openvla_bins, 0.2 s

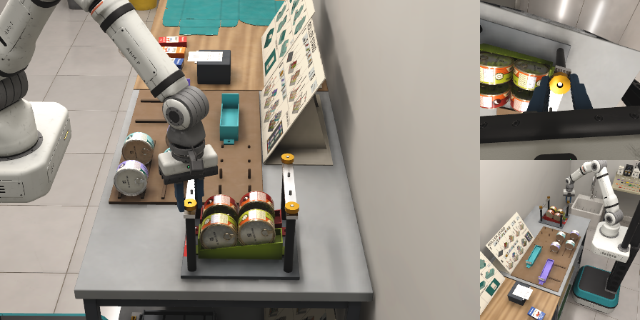R -104 89 1445, -1 84 54, -94 18 -30, 27. Base. Camera 1044, 1 -84 -54

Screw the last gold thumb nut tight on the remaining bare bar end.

128 128 129 128 162 150 52 128 128 128
